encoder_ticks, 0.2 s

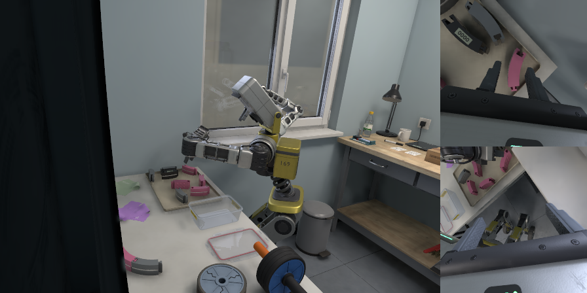R joints 57 119 -7 130 -33 82 18, 240 -267 329, 38 40 -83, 37 -89 -26, 110. L joints 94 11 -93 94 -111 79 72, 489 -44 95, 42 -11 -90, -24 -97 0, 45. Torso joints 300. Base. Camera -124 1368 705, 27 -91 -32, -95 -31 6
2692,3398,1968,3524,1668,2980,2249,110,3121,2178,990,3123,790,2943,2863,45,300,0,0,2048

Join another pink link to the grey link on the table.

2693,3398,1968,3524,1668,2980,2249,110,3116,2163,989,3106,785,2938,2860,45,300,0,0,2048
